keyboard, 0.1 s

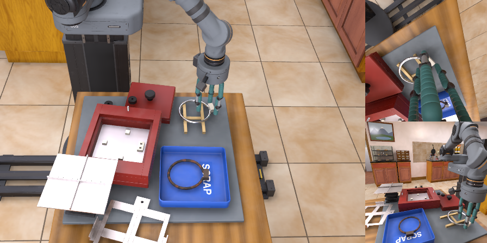R 136 1003 1017, 0 100 0, 96 0 29, 52. Base. Camera 1895, 3 73 68, 100 -5 0

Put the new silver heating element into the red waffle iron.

> f1 x26
